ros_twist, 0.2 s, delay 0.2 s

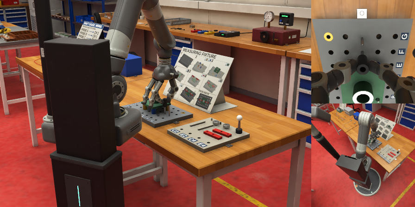R 514 -26 97, -2 1 -100, -83 56 2, 15, tips 0 -21 175, 30 95 176, 0 17 178, -30 95 176. Base. Camera -1105 -778 674, 85 42 -32, 44 -90 -3

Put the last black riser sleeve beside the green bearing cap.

twist: {linear: {x: 0.002, y: 0.002, z: -0.052}, angular: {x: 0.00, y: 0.00, z: 0.00}}
gripper: {position: 0.000}
thumb: {thumb_x: 0.000, thumb_y: 0.000, thumb_z: 0.000}
index: {index_x: 0.000, index_y: 0.000, index_z: 0.000}
middle: {middle_x: 0.000, middle_y: 0.000, middle_z: 0.000}
ring: {ring_x: 0.000, ring_y: 0.000, ring_z: 0.000}
cmd_vel: {linear: {x: 0.000, y: 0.000}, angular: {z: 0.00}}
